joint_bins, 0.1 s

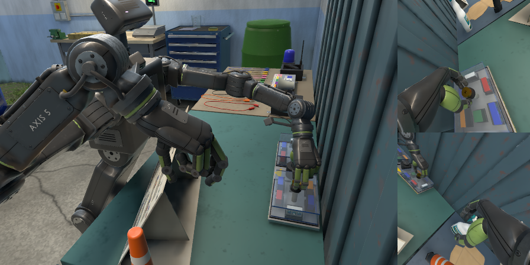R joints 131 83 -91 101 100 -91 6, 403 -419 382, 0 0 -100, 97 26 0, 46, tips 15 16 124, 24 77 126, 6 77 125, -10 40 66, -21 39 59. L joints 80 12 -82 54 102 -59 -41, 596 -19 99, 0 0 -100, -24 97 0, 32, tips 15 -23 125, 24 -70 126, 6 -70 125, -10 -41 58, -22 -41 53. Torso joints 464. Base. Camera 543 -759 660, -30 83 -48, 95 31 -5

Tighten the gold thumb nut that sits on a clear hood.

128 128 128 128 128 128 128 122 128 128 128 128 128 128 128 128 128 128 128 128 128 128 128 132 132 118 143 106 139 176 87 128 128 128 128 128 128 128 128 128 128 128 128 128 128 128 128 128 128 128
